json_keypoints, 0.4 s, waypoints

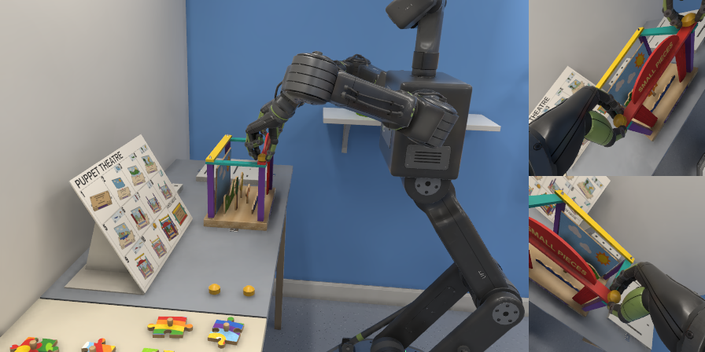R 440 -260 1026, 0 0 -100, 99 11 0, 18, tips 15 30 124, 24 63 125, 6 64 125, -10 42 57, -22 41 52. L 441 10 1026, 0 0 -100, -90 43 0, 18, tips 15 -30 124, 24 -63 125, 6 -64 125, -10 -42 56, -22 -41 52. Base. Camera 303 1310 1413, 10 -94 -32, -99 -11 2
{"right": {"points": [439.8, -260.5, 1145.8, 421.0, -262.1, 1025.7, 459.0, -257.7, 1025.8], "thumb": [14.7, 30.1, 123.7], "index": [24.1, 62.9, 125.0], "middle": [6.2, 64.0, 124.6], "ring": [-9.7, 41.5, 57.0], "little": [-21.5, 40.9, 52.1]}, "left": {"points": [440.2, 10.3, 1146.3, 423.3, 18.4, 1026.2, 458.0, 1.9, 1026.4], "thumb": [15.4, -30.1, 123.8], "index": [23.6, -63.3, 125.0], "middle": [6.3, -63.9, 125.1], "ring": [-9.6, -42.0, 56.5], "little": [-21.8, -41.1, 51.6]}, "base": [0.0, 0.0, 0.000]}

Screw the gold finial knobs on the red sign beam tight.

{"right": {"points": [440.9, -260.6, 1145.5, 431.3, -254.2, 1025.5, 451.9, -265.6, 1025.5], "thumb": [17.3, 45.0, 119.5], "index": [22.6, 55.4, 122.9], "middle": [6.0, 57.8, 122.4], "ring": [-10.5, 42.2, 56.4], "little": [-21.4, 41.5, 50.7]}, "left": {"points": [442.2, 11.4, 1145.2, 435.9, 21.2, 1025.2, 447.7, 0.9, 1025.2], "thumb": [14.9, -45.8, 118.9], "index": [22.5, -56.6, 123.2], "middle": [6.1, -55.9, 121.9], "ring": [-10.6, -42.9, 55.5], "little": [-21.8, -41.9, 50.6]}, "base": [0.0, 0.1, 0.000]}
